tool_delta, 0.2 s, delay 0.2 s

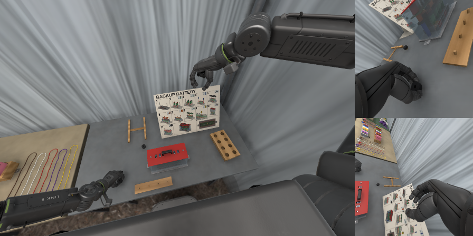R 82 282 360, -1 100 0, -83 -1 56, 21, tips 13 23 104, 20 56 105, 5 57 105, -8 34 55, -18 33 50. L -311 736 132, -1 100 0, -31 0 -95, 19, tips 13 -23 104, 20 -53 105, 5 -55 105, -8 -34 54, -18 -33 49. Base. Camera 752, 0 80 61, 100 0 0

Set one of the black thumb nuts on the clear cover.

R500500500500500500499t500500500i500499500m500499500r500500499l499501500 L504496480500500500484t501485496i499506498m500507497r499500496l501500497 B500500500
